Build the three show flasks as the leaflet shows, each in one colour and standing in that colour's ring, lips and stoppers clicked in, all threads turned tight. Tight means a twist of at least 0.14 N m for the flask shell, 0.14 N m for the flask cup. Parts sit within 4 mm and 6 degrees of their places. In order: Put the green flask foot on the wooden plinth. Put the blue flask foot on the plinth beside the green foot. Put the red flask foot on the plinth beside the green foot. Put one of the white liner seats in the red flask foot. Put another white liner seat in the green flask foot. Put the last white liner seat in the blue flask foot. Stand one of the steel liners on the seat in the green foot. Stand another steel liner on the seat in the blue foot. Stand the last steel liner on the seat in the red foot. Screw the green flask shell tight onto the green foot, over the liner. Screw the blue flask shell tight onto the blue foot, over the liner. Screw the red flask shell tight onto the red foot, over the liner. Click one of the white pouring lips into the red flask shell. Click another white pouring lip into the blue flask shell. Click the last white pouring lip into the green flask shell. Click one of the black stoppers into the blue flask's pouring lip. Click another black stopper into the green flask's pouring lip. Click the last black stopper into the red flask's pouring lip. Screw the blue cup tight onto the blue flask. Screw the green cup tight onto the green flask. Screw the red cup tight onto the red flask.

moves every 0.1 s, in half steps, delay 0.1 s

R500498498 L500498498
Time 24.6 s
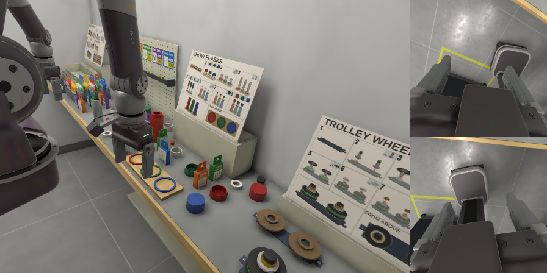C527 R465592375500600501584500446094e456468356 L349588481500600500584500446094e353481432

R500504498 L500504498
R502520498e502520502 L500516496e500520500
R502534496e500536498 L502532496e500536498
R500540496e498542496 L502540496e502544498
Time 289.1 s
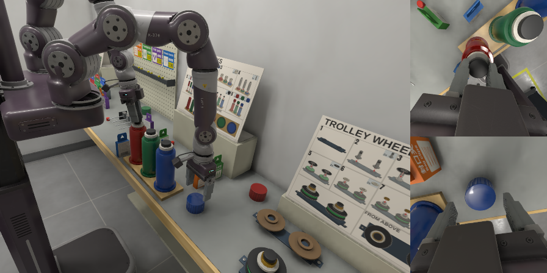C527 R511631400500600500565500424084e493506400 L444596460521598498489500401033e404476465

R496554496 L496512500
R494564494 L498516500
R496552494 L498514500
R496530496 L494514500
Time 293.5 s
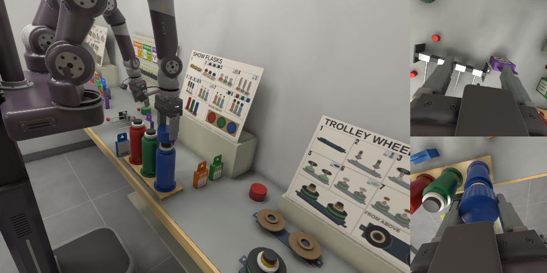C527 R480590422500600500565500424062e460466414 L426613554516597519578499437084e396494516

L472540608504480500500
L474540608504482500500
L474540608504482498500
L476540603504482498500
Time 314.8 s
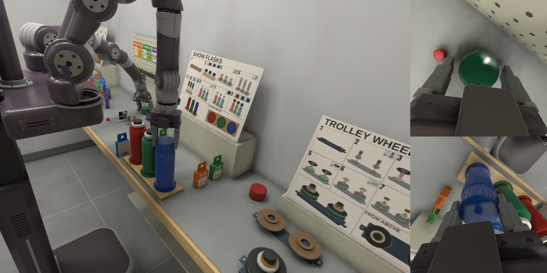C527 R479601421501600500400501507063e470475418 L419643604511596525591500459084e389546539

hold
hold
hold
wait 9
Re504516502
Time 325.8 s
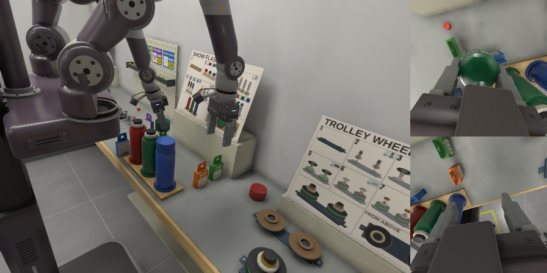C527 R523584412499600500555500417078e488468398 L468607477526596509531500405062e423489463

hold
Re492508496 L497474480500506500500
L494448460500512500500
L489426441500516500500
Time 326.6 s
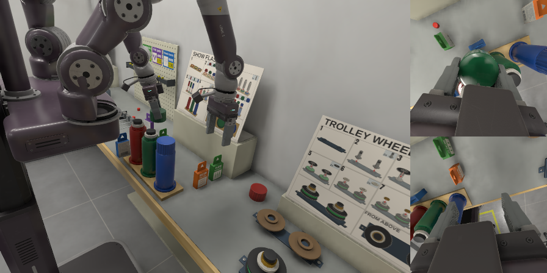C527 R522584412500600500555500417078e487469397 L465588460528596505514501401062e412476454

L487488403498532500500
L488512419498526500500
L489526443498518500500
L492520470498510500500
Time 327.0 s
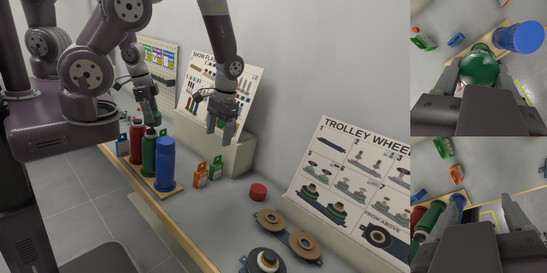C527 R523584412499600500555500417078e487469397 L463587443528596499494501400062e410472447

L495506488
hold
hold
hold
hold
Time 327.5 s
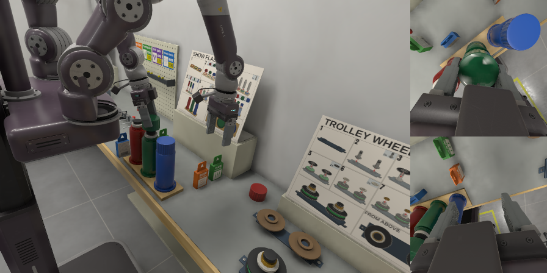C527 R523584412500600500555500417078e487469397 L463589441528596498491500400062e412473445

hold
L498500502
hold
hold
L496498500
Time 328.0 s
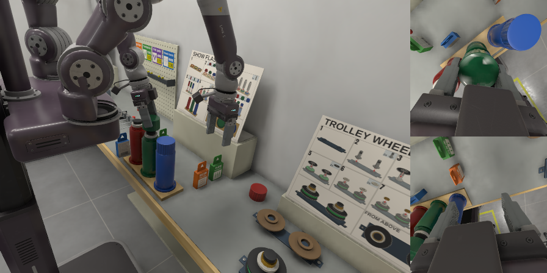C527 R523584412500600500555500417078e487469397 L463589441527596498491500400062e412474446

hold
L494506498500502500500
L492518498
L492528498
L494528500
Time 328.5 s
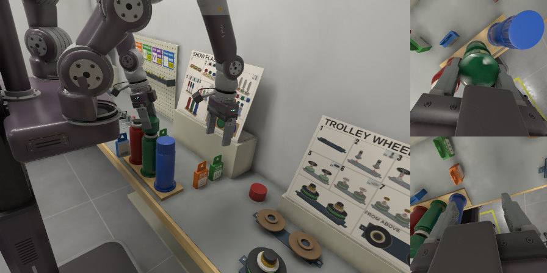C527 R523584412500600500555500417078e487469397 L462592441527596497490500400062e413474445

L496522500
L496514500
Re500500500 L498510500e498512500
L498508500e496510500
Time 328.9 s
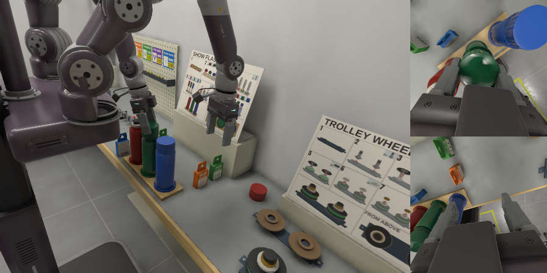C527 R523584412500600500555500417078e487469397 L462596441527596497490500400062e416478445

L496504500e498506500
Le500502500
hold
hold
L496498498
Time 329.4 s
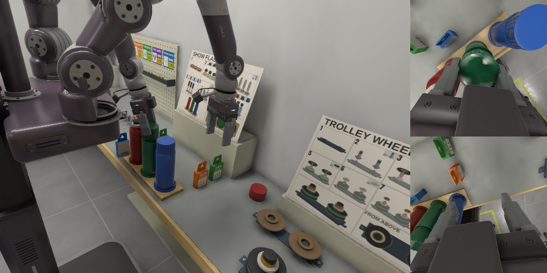C527 R523584412500600500555500417078e487469397 L462597441528596497490500400062e415479445

L496496498
hold
L498498498
L498502498
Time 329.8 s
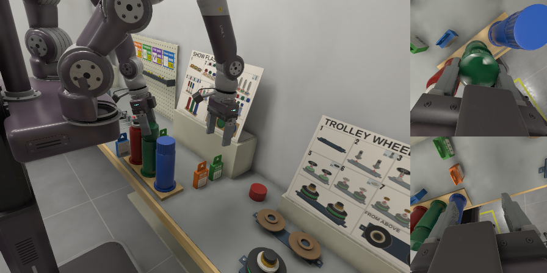C527 R523584412500600500555500417078e487469397 L462597440527596497490500400062e415479445

L496506500
L496504500
hold
hold
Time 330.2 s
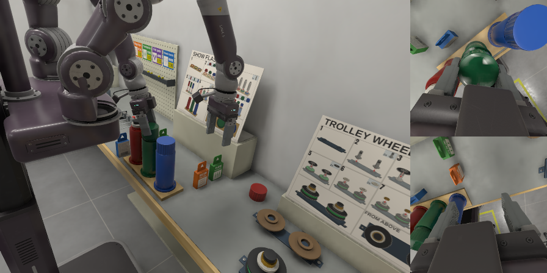C527 R523584412500600500555500417078e487469397 L462597440528596497490500400062e415479445

L498500502
L498496502
hold
L498498500
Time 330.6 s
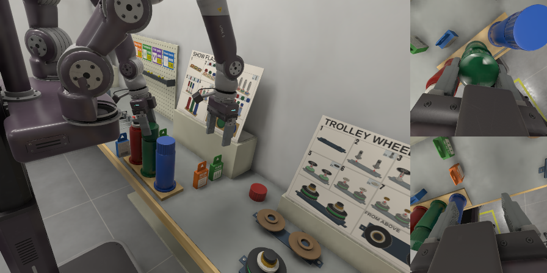C527 R523584412500600500555500417078e487469397 L462597440527596497490500400062e415479445

L498502500
L496506500
hold
hold
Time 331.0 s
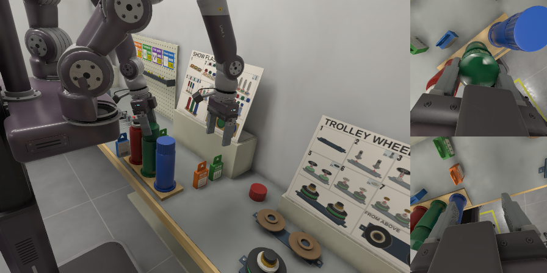C527 R523584412500600500555500417078e487469397 L462597441528596497490500400062e416479445

hold
L496500500
L496496502
L498498502500500502500
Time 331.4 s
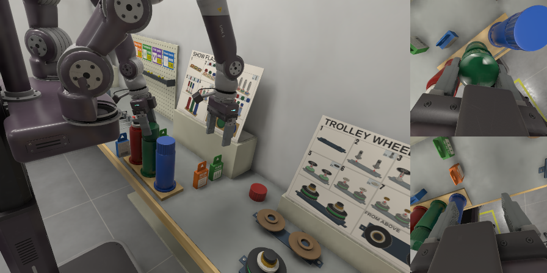C527 R523584412500600500555500417078e487469397 L462597441528596497490500400062e416479445

hold
L496502500
Re502500500 L496506500e498508502
hold
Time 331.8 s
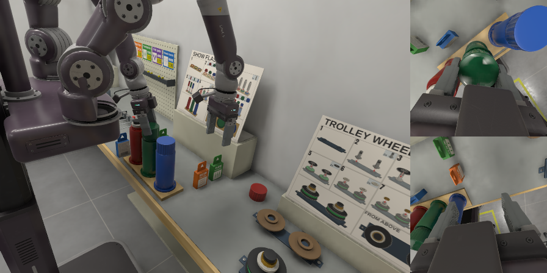C527 R523584412500600500555500417078e487469397 L462597441527596497490500400062e416479445

hold
hold
L498500502
L498496500
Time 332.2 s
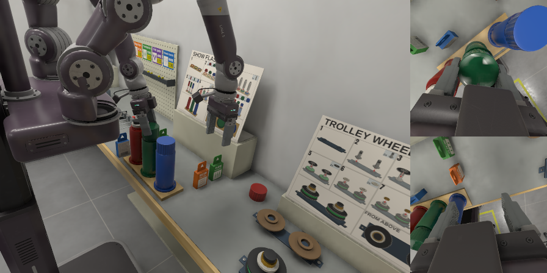C527 R523584412500600500555500417078e487469397 L462597440528596497490500400062e415480445

hold
L498498500
L498502500
L498506500
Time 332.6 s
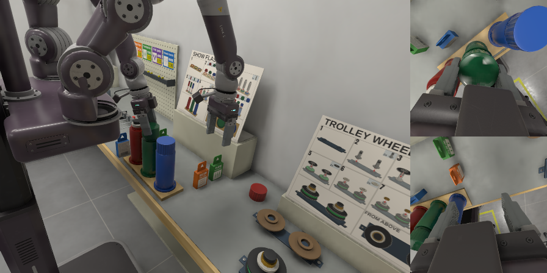C527 R523584412500600500555500417078e487469397 L462597441527596497490500400062e415480445

hold
hold
L496498500500500500500
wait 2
L496498500500500500515
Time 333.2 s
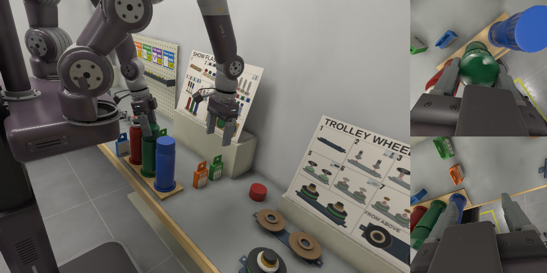C527 R523584412500600500555500417078e487469397 L463598440527596497490500400062e416480445

hold
hold
hold
R500498496500498500500 L498498500500500502500
R517496479500492500500 L498500500501500510500
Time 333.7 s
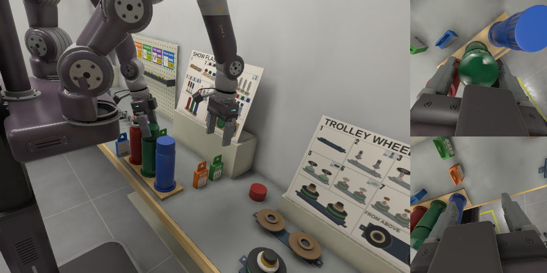C527 R523584412500600500555500417078e487469397 L462598440527596497490500400077e416480445

R534494462500484500500 L498500500501500518500
R542496456500480498500 L498500498503500526500
R538498458500482498500 L498502498504500530500
R523498475 L498500500504500528500
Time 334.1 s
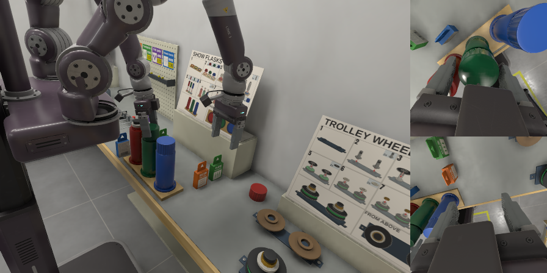C527 R529583406499600500563500422078e490470394 L462598440515599498490500400077e419481445

R506498492 L496500500501492522500
L494500502499454512500
L496500502500412504500
L498498500502390500500
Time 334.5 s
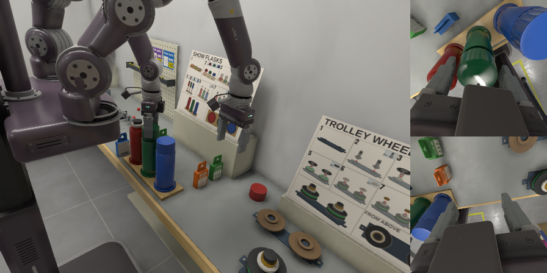C527 R532584402500600500566500425078e491470392 L462598440499600500504500400077e424483444

L498498498502386498500
L498498498500384498500
L498498500500386500500
L496498500500386500500
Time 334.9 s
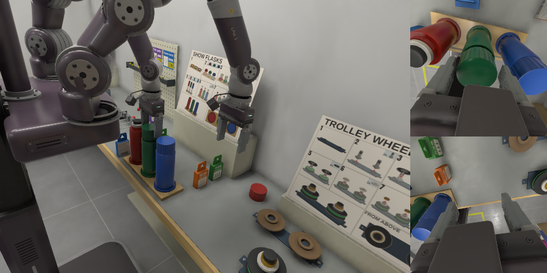C527 R532583402500600500566500425078e491471392 L462598440500600500575500434077e425483444

L496500500500386500500
L496500500500386498500
L498498500502386500500
L498498500502386500500
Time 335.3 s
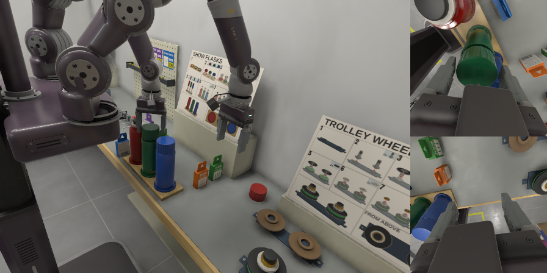C527 R532583402500600500566500425078e491471392 L462599440500600499599500512077e425483444

L498498500502386500500
L498498500500386498500
L498498500500394498500
L496498500500432500500
